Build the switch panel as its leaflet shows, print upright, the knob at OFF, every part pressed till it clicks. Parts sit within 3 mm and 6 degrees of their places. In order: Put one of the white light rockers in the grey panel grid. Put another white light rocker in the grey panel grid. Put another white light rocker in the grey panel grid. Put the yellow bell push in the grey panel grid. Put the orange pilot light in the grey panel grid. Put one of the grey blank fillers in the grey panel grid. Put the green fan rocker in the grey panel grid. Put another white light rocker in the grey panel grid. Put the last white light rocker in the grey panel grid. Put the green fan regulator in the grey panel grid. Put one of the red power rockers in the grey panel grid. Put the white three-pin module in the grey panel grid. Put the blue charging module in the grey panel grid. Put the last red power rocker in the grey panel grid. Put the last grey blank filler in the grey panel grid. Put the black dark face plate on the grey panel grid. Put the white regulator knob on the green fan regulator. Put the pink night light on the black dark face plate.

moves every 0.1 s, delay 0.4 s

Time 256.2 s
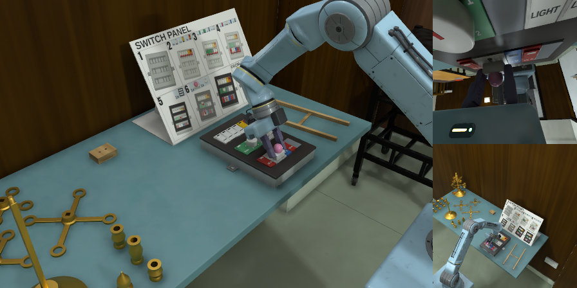C535 R542651461538585463568501573032e561557431

hold
hold
hold
hold
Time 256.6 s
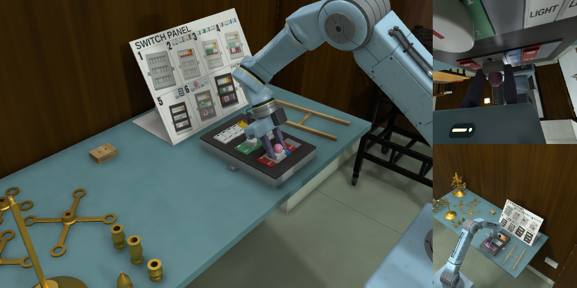C535 R542651462538585464568500573038e561556430

R500493500500500500512
R501485500501500501500
R504472498505500506500
R507461496511500512500
R510454491516500517500e540450457
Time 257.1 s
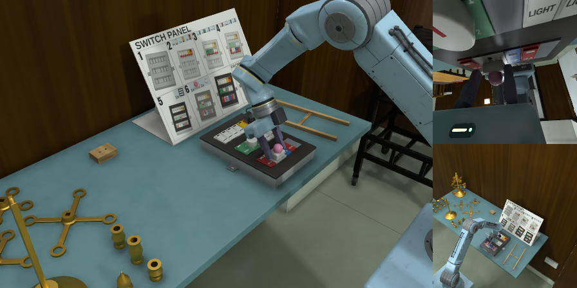C535 R542650462538585465568499573043e561556429

R512454489519500520500e544452446
R513458488519500520500e548458446
R513461488519500520500e554464452
R511470489518500519500e556472464
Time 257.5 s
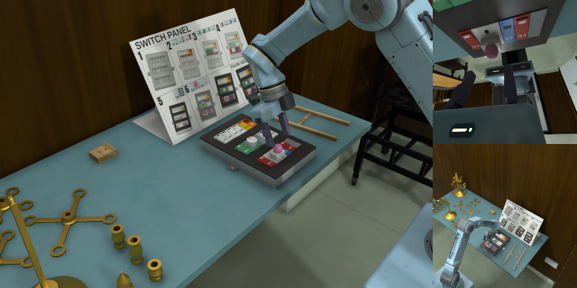C535 R544637461527593475568500573055e569545423

R509481491515499516500
R506492495510499511500
R502499498506500507500
R500502499503500503500
